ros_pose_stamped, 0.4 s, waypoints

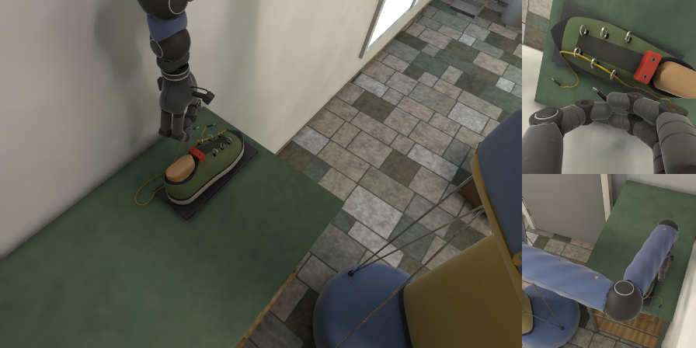R 770 -332 130, 3 1 -100, 33 94 2, 0, tips 0 -7 158, 15 6 160, -15 10 159. Base. Camera 585 218 792, -2 -54 -84, -100 -4 5
pose: {position: {x: 0.7702, y: -0.3318, z: 0.1301}, orientation: {x: 0.168, y: 0.986, z: 0.010, w: 0.015}}
gripper: {position: 0.0000}
thumb: {thumb_x: 0.0000, thumb_y: -0.0071, thumb_z: 0.1575}
index: {index_x: 0.0152, index_y: 0.0061, index_z: 0.1597}
middle: {middle_x: -0.0152, middle_y: 0.0096, middle_z: 0.1588}
base: {forward: 0.0000, left: 0.0000, turn_left: 0.000}

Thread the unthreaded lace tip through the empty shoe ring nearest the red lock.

pose: {position: {x: 0.7308, y: -0.2965, z: 0.1436}, orientation: {x: 0.090, y: 0.989, z: 0.070, w: 0.090}}
thumb: {thumb_x: 0.0000, thumb_y: -0.0050, thumb_z: 0.1573}
index: {index_x: 0.0152, index_y: 0.0032, index_z: 0.1583}
middle: {middle_x: -0.0152, middle_y: 0.0100, middle_z: 0.1588}
